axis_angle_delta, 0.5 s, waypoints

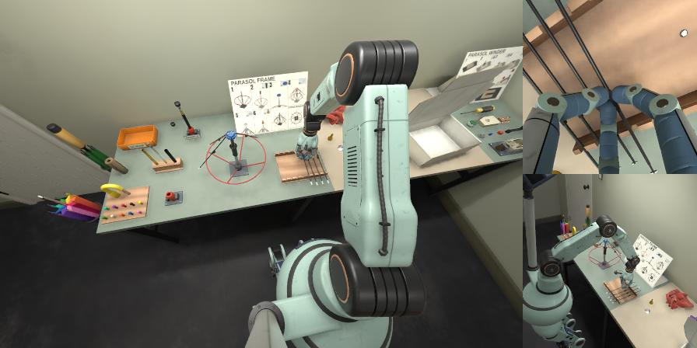R 459 -93 51, -18 0 -98, 85 50 -16, 4, tips 0 -10 145, 9 6 146, -8 3 145. Base. Camera 35 199 774, 45 -8 -89, -18 -98 0

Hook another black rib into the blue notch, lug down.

position: 0.2 3.6 10.0; rotation: 0.53 -0.04 0.85 19.5; gripper: 0.0; thumb: 0.0 0.5 -0.2; index: -1.1 -0.8 -0.7; middle: 0.8 0.1 -0.3
base: 0.0 -0.1 0.0
